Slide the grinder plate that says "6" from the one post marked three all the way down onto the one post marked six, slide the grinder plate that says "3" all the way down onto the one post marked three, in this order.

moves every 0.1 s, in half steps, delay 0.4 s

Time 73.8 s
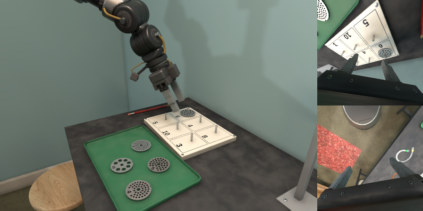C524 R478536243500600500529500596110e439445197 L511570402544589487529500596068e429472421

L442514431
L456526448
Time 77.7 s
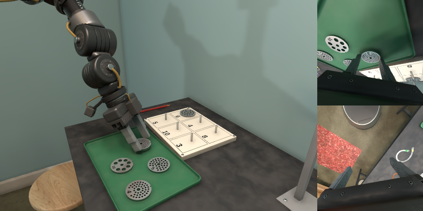C524 R478536243500600500529500596110e438445197 L488582375543589487529500596053e429479423

L588476502
L585492502e525578506
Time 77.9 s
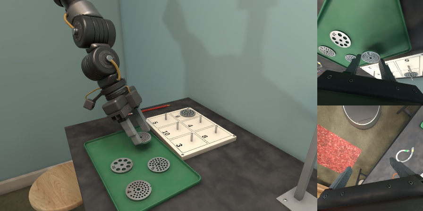C524 R478536243500600500529500596110e439445197 L489576375544589487529500596053e428474422

L569498506e530552496
L556500504e539500483
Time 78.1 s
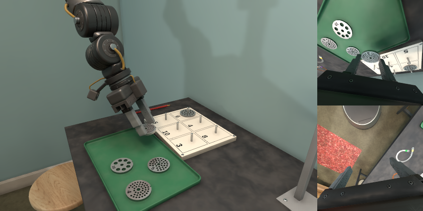C524 R477536242500600500529500596110e438445197 L498570375543589487530500595053e430473421

L557500501e553464469
L564504497e557454462
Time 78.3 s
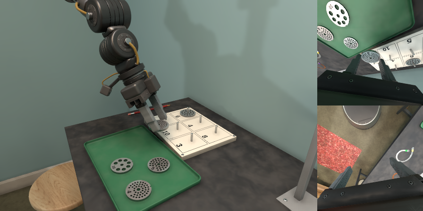C524 R478536243500600500530500596110e438445197 L505570375543589486530500595053e433481422

L558512497
L545520498
